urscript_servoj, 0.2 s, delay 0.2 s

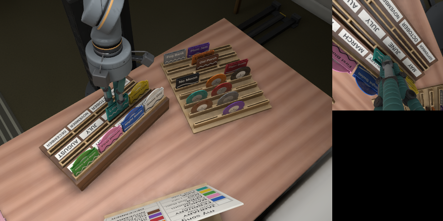R joints -1 43 47 113 -13 20 40, 483 -248 106, 2 -7 -100, -98 -19 0, 13. Torso joints 858. Base. Camera 922 -416 764, -43 33 -84, 61 79 0
servoj([-0.0222, 0.7436, 0.8187, 1.9644, -0.2324, 0.3502, 0.7043])
rq_move(228)
set_torso([0.858])
set_base([0.000, 0.000, 0.0000])

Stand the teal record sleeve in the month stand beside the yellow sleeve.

servoj([-0.0273, 0.7460, 0.8526, 1.9538, -0.2364, 0.3305, 0.7282])
rq_move(234)
